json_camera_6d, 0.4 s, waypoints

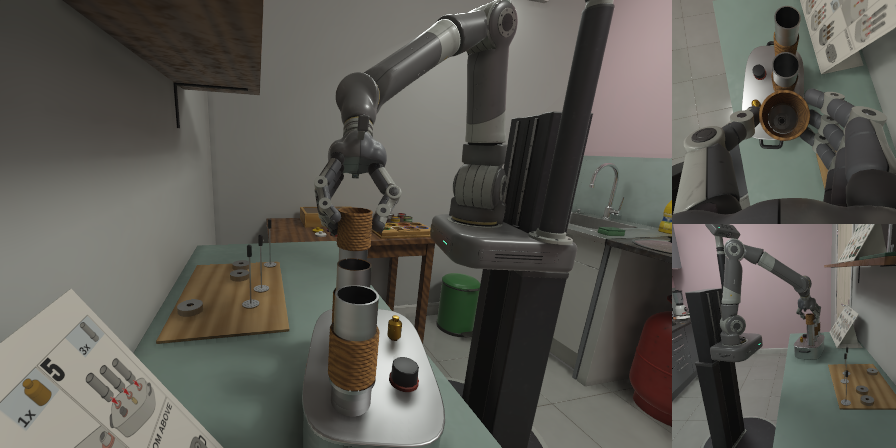R 34 -9 556, -6 93 -37, -100 -5 2, 57, tips 0 -41 176, 30 35 178, 0 39 179, -30 36 178. Base. Camera 419, 4 -97 -24
{"arm": {"position": [0.034, -0.009, 0.556], "rotation": [-0.002, -0.375, -0.927, -0.998, -0.051, 0.023], "gripper": 0.057, "thumb": [0.000, -0.041, 0.176], "index": [0.030, 0.035, 0.178], "middle": [0.000, 0.039, 0.179], "ring": [-0.030, 0.036, 0.178]}, "base": [0.000, 0.000, 0.000]}

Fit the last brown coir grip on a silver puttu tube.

{"arm": {"position": [0.036, -0.004, 0.557], "rotation": [-0.002, -0.376, -0.927, -0.998, -0.051, 0.023], "gripper": 0.039, "thumb": [0.000, -0.002, 0.162], "index": [0.030, 0.017, 0.173], "middle": [0.000, 0.015, 0.172], "ring": [-0.030, 0.016, 0.173]}, "base": [0.000, 0.000, 0.000]}
